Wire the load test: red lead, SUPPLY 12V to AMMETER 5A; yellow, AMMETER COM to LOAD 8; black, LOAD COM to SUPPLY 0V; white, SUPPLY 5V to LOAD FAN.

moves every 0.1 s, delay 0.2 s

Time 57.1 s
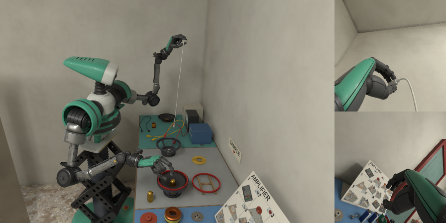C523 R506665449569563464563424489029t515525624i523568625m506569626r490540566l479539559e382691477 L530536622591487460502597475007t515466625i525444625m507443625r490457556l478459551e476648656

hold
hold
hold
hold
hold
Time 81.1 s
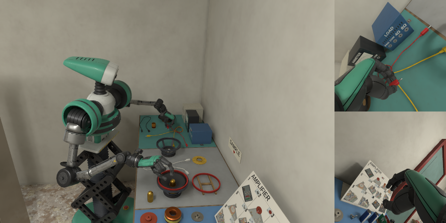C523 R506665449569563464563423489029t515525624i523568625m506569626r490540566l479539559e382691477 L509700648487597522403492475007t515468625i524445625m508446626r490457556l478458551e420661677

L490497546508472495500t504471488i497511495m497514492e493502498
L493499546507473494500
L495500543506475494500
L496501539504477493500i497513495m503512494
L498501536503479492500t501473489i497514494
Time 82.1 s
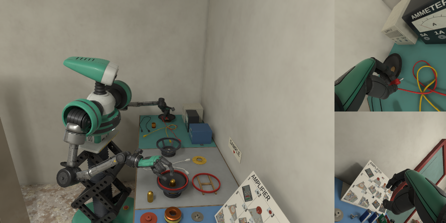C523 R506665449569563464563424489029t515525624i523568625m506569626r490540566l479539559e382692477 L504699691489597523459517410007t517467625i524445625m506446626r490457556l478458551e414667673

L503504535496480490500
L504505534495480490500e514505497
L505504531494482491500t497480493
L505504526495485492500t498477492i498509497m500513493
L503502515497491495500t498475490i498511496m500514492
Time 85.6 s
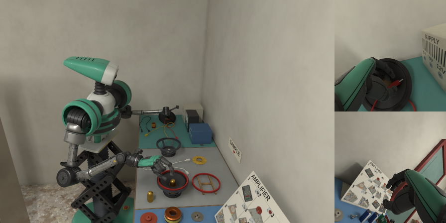C523 R506665449569563464563423489029t515525624i523568625m506569626r490540566l479539559e382691477 L514711714529586542532533411020t515470624i524436625m506435626r490460566l478461559e422679663

L501504502
hold
hold
hold
Lt500496500i500505500m500505500
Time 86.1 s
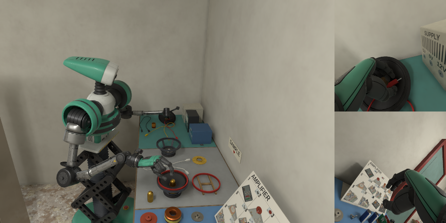C523 R506665449569563464563424489029t515525624i523568625m506569626r490540566l479539559e382691477 L515713715529586542532533411020t515470624i524436625m506435626r490460566l478461559e423679662

L500500500
Li500506500m500506500
Lt500497501i500506500m500506500
Lt500501500i500506499m500506499
Lt500495498i499503498m500502498
Lt502483494i498505497m500505496r500500497l501499498
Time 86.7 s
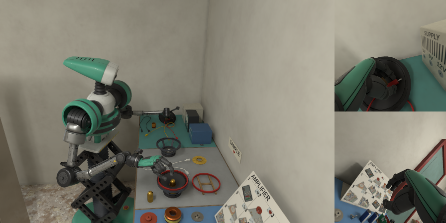C523 R506665449569563464563423489029t515525624i523568625m506569626r490540566l479539559e382691477 L515713715529586542532533411011t515468625i524442626m506441626r490460566l478461559e423679662

Lt503474490i498508497m500508495
Lt503475490i498511496m499511495r500500497l501499497
Lr500500497
Lt502478491i497513494m499512494r500500497l500500498
Li497514495r500500497l500500498
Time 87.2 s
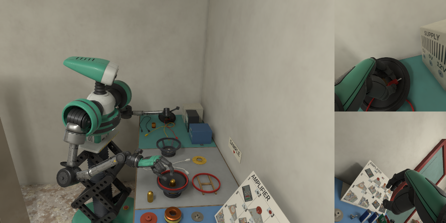C523 R506665449569563464563424489029t515525624i523568625m506569626r490540566l479539559e382691477 L515713715529586542532533411007t515464623i524442626m506442625r490460563l479460557e423679662

Lr500500497l500500498
hold
Li498513495r500499497l500499498
hold
hold
Lr499499499l500499498
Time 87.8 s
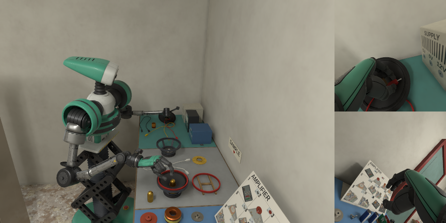C523 R506665449569563464563424489029t515525624i523568625m506569626r490540566l479539559e382691477 L515713715529586542532533411007t515465623i523442626m507442625r490459559l479460553e423679662

hold
hold
L499497498r500499499
L498491495
L497485493499501500500
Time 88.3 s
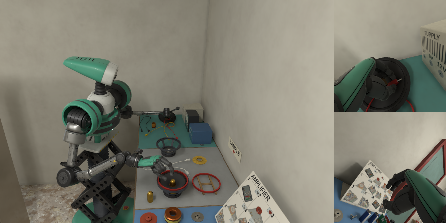C523 R506665449569563464563424489029t515525624i523568625m506569626r490540566l479539559e382691477 L515713715529586542532533411007t515465623i524442626m507442625r490458556l478458551e423679662

L496480495498501502500
L497479498495502505500e499492508
L499482500493504508500
L500486502491505510500
L501490502490506510500
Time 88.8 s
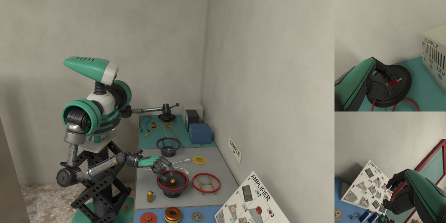C523 R506665449569563464563423489029t515525624i523568625m506569626r490540566l479539559e382691477 L513705712526589537528529409007t515465623i524442626m507442625r490457556l478458551e422678664

L502491503490506510500
L501493503490505510500
L501494503490505509500
L501495503490506509500
L501496502492505507500
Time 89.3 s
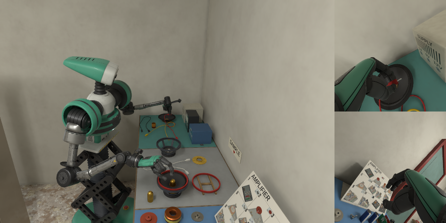C523 R506665449569563464563423489029t515525624i523568625m506569626r490540566l479539559e382691477 L513701713513597520515518403007t515465623i524442626m507442625r490457556l478458551e426674668

L500498501
hold
hold
hold
L511501502
L523503505
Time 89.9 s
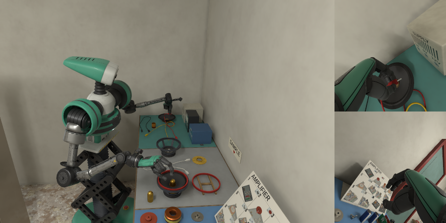C523 R506665449569563464563424489029t515525624i523568625m506569626r490540566l479539559e382691477 L513700713505599509508509401007t515465623i524442626m507442625r490457556l478458551e429671669

L529503506e527489504
L529503505e526488503
L526505504499500499500
L522507504
L517511503
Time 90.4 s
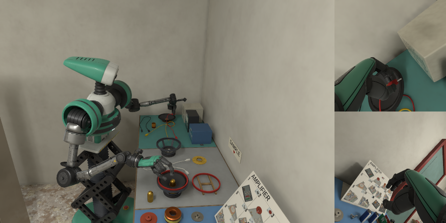C523 R506665449569563464564424489029t515525624i523568625m506569626r490540566l479539559e382692477 L523701715504599510509509401007t515465623i524442626m507442625r490457556l478458551e439667670

L512511501
L507508500
hold
hold
hold
